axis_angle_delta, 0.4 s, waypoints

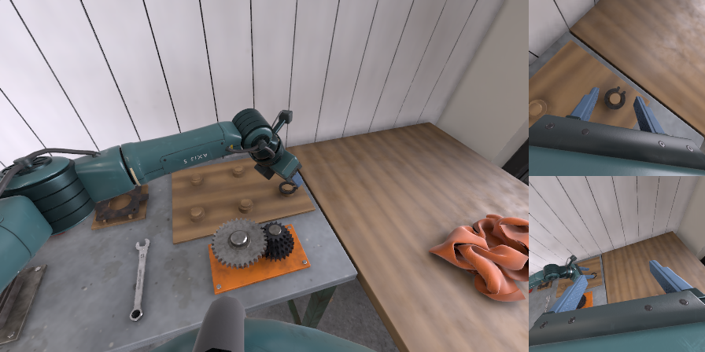R 329 -385 408, 83 9 -55, 8 -100 -4, 110. L 542 -131 68, 31 -43 -85, -82 -57 -1, 62. Base. Head -8 43. Camera 111 -12 476, 72 -10 -68, -14 -99 0

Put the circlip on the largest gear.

right position: 0.0 0.0 0.0
left position: 0.2 -0.4 -3.9; rotation: -0.87 0.48 0.14 0.6
base: 0.0 0.0 0.0
